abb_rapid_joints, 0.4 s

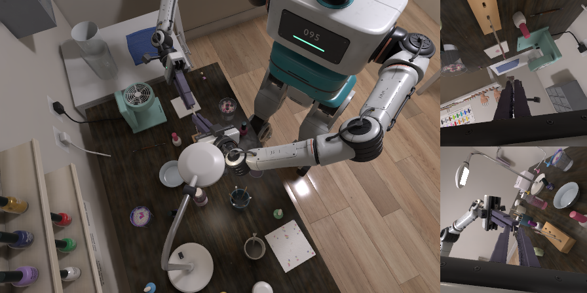R joints 61 92 -90 113 4 38 -44, 433 -240 202, 47 86 -21, 14 -31 -94, 18. L joints 94 5 -120 64 7 49 61, 459 -189 192, -30 -87 -40, 87 -42 26, 4. Torso joints 325. Base. Camera 755 174 994, -30 -27 -91, -61 79 -4
T_ROB_R: MoveAbsJ [61.1,91.6,-89.7,112.7,3.9,38.1,-43.7], vmax, fine, tool0;
T_ROB_R: g_MoveTo 17.9;
T_ROB_L: MoveAbsJ [94.4,4.6,-119.7,64.4,6.6,49.1,61.3], vmax, fine, tool0;
T_ROB_L: g_MoveTo 4.5;
Set_torso [325.4];
Set_base [0.0,0.0,0.0];

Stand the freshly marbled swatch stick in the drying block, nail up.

T_ROB_R: MoveAbsJ [61.3,91.5,-90.2,112.7,4.0,38.1,-43.9], vmax, fine, tool0;
T_ROB_L: MoveAbsJ [85.7,8.1,-103.9,64.4,-16.1,49.8,73.5], vmax, fine, tool0;
T_ROB_L: g_MoveTo 0.0;
Set_torso [326.5];
Set_base [0.1,0.1,0.0];
